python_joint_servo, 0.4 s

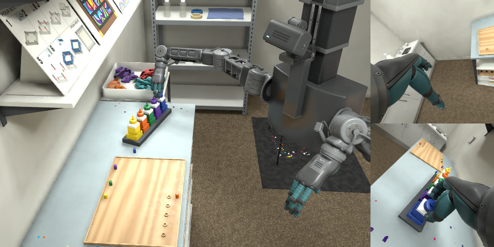R joints 102 108 -105 50 127 -89 -99, 209 -804 132, 4 -1 -100, 78 63 3, 50, tips 15 14 124, 24 79 125, 6 79 126, -10 40 66. L joints 83 78 -47 123 82 -93 41, 452 339 378, 1 0 -100, -100 0 -1, 96, tips 15 12 123, 21 -106 124, 4 -106 125, -13 -107 122. Torso joints 504. Base. Camera 1149 761 1103, -49 -69 -54, -81 58 0
right.servo_j([1.789, 1.891, -1.828, 0.867, 2.220, -1.559, -1.734])
right.gripper.move(0.050)
right.move_thumb(0.015, 0.014, 0.124)
right.move_index(0.024, 0.079, 0.125)
right.move_middle(0.006, 0.079, 0.126)
right.move_ring(-0.010, 0.040, 0.066)
left.servo_j([1.446, 1.369, -0.827, 2.145, 1.439, -1.629, 0.718])
left.gripper.move(0.096)
left.move_thumb(0.015, 0.012, 0.123)
left.move_index(0.021, -0.106, 0.124)
left.move_middle(0.004, -0.106, 0.125)
left.move_ring(-0.013, -0.107, 0.122)
torso.move(0.504)
base.move(0.000, 0.000, 0.000)

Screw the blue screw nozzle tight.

right.servo_j([1.785, 1.876, -1.835, 0.846, 2.217, -1.577, -1.763])
right.move_thumb(0.015, 0.014, 0.125)
right.move_middle(0.006, 0.080, 0.125)
left.servo_j([1.446, 1.370, -0.827, 2.145, 1.440, -1.628, 0.718])
